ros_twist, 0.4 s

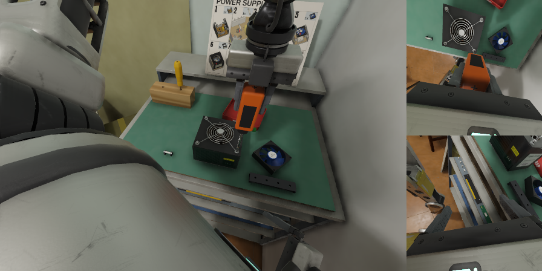R 230 -13 29, 16 76 -63, 86 21 47, 110. L 359 167 276, 0 -1 -100, 50 -87 1, 42. Base. Head 44 51. Camera 94 52 507, 45 44 -78, 69 -72 0

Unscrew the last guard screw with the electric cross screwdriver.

right_twist: {linear: {x: 0.000, y: 0.000, z: 0.000}, angular: {x: 0.00, y: 0.00, z: 0.00}}
right_gripper: {position: 0.110}
left_twist: {linear: {x: 0.000, y: 0.000, z: 0.000}, angular: {x: 0.00, y: 0.00, z: 0.00}}
left_gripper: {position: 0.032}
cmd_vel: {linear: {x: 0.000, y: 0.000}, angular: {z: 0.000}}
head: {pan: 0.00, tilt: 0.00}
